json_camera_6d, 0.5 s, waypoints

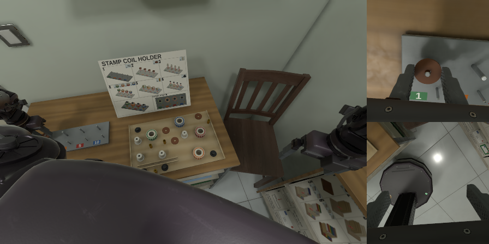R 345 115 440, 0 53 85, 93 32 -20, 110. L -672 61 748, 0 53 85, 98 -18 11, 38. Base. Head 22 58. Camera 727, 0 -53 -85
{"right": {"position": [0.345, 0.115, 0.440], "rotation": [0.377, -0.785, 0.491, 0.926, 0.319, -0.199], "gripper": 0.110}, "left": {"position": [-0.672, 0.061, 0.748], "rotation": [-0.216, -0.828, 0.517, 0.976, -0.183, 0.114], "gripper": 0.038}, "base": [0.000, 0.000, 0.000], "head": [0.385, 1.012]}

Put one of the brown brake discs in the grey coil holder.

{"right": {"position": [0.345, 0.116, 0.440], "rotation": [0.377, -0.786, 0.490, 0.926, 0.320, -0.199], "gripper": 0.110}, "left": {"position": [-0.672, 0.067, 0.758], "rotation": [-0.214, -0.830, 0.514, 0.977, -0.182, 0.114], "gripper": 0.000}, "base": [0.000, 0.000, 0.000], "head": [0.386, 1.012]}
